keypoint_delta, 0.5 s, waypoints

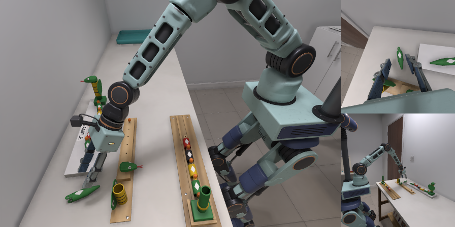R -259 490 314, -48 81 -33, -54 1 84, 52. Base. Camera 589, -1 63 77, 100 1 0

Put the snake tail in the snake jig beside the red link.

R479535481488502512499500518 B500500500
